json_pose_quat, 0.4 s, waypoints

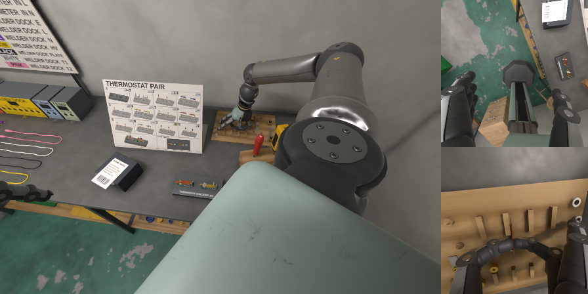R 418 -609 12, 12 6 -99, 87 48 13, 0, tips 0 -10 128, 23 91 138, 0 5 130, -23 92 137. L 398 102 402, 0 0 -100, 0 -100 0, 126, tips 0 76 145, 23 -74 147, 0 -74 147, -23 -74 147. Base. Head -52 52. Camera 100 -62 673, 38 -48 -79, -79 -62 0
{"right": {"position": [0.418, -0.609, 0.012], "rotation": [0.035, 0.508, 0.859, 0.056], "gripper": 0.000, "thumb": [0.000, -0.010, 0.128], "index": [0.023, 0.091, 0.138], "middle": [0.000, 0.005, 0.130], "ring": [-0.023, 0.092, 0.137]}, "left": {"position": [0.398, 0.102, 0.402], "rotation": [0.001, -1.000, 0.000, 0.001], "gripper": 0.126, "thumb": [0.000, 0.076, 0.145], "index": [0.023, -0.074, 0.147], "middle": [0.000, -0.074, 0.147], "ring": [-0.023, -0.074, 0.147]}, "base": [0.000, 0.000, 0.000], "head": [-0.907, 0.909]}

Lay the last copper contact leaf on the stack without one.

{"right": {"position": [0.425, -0.619, 0.013], "thumb": [0.000, -0.008, 0.127], "index": [0.023, 0.087, 0.140], "middle": [0.000, 0.001, 0.128], "ring": [-0.023, 0.088, 0.140]}, "left": {"rotation": [0.000, -1.000, 0.000, 0.001]}}
